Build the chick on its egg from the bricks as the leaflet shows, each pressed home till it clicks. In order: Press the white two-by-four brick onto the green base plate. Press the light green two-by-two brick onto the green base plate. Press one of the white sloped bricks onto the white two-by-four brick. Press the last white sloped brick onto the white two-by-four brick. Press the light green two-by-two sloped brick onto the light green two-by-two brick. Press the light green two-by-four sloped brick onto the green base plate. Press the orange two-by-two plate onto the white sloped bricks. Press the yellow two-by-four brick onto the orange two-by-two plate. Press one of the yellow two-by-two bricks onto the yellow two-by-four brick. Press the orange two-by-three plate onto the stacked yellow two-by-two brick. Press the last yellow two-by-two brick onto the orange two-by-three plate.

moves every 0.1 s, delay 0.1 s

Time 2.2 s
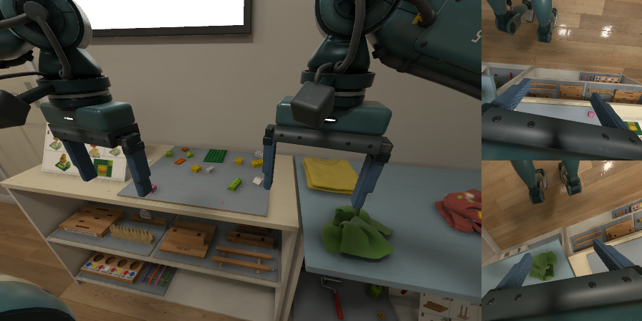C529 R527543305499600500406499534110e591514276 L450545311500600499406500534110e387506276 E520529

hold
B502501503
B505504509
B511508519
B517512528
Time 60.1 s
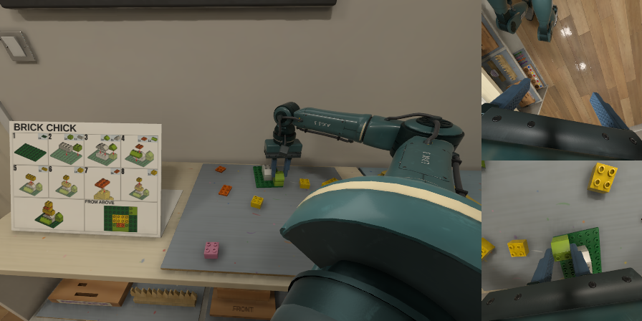C532 R536598383501600500400501496030e589540331 L405544211501600500434500425110e414505139 E451532

R500501501499500500500
hold
hold
hold
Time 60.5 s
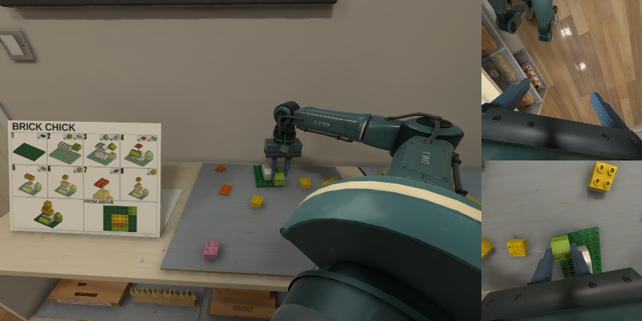C532 R536598383500600499400500496030e588540330 L405544211501600500434500425110e414504138 E451532

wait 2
R500501500
R500503500499500499500
R500505500
R500507499
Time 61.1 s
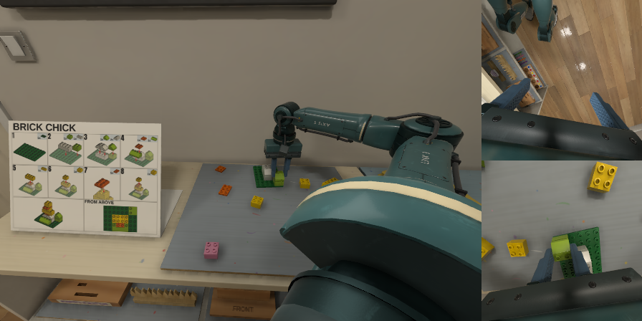C532 R536598383501600499400501496030e588540331 L405544211501600500434500425110e414504139 E451532

R500508499499499500500
R500510499
R500510499
R500512499
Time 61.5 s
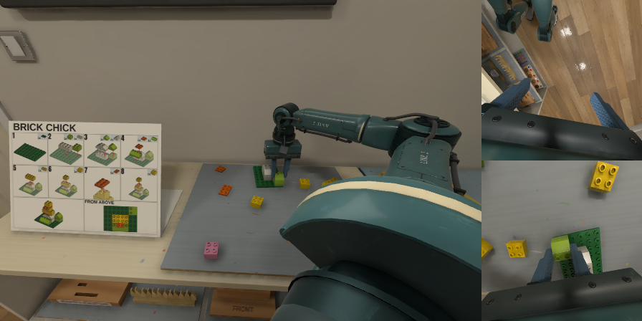C532 R536599384501600499400501496030e588540331 L405544211501600500434500425110e414505139 E451532

R500514499
R500516499
R500518499
hold
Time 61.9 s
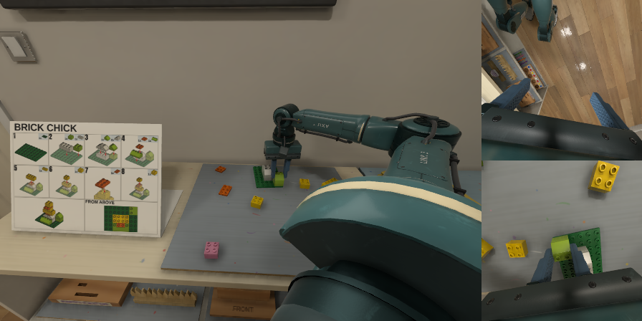C532 R536599384501600500400501496031e588540332 L405544211501600500434500425110e414505139 E451532

R500501501499500500500
hold
hold
hold
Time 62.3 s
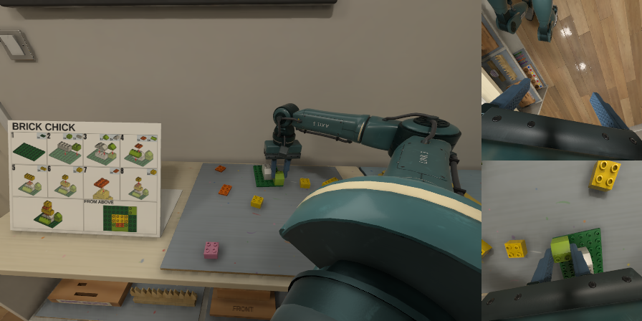C532 R536599383501600499400501496030e588540331 L405544211501600500434500425110e413504138 E451532

hold
hold
R500499499500500499514
hold
R500499499
